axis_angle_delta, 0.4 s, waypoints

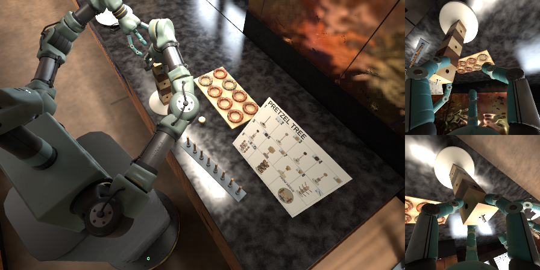R 560 186 1189, 11 38 -92, 26 88 39, 52, tips 0 -28 147, 33 15 150, -34 16 150. L 594 314 1207, 25 -40 -88, 31 90 -31, 75, tips 0 28 146, 48 -27 146, -47 -27 147. Base. Camera 130 -457 1888, 37 33 -87, 68 -74 1

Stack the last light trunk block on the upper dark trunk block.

right position: 0.0 0.0 -0.1; rotation: -0.50 0.83 0.24 0.1; gripper: 8.4; thumb: 0.0 0.0 0.0; index: 2.2 1.2 0.0; middle: -2.1 1.2 0.0
left position: 0.0 0.0 0.0; thumb: 0.0 0.0 0.0; index: 0.0 0.0 0.1; middle: 0.0 0.0 0.0
base: 0.0 0.0 0.0
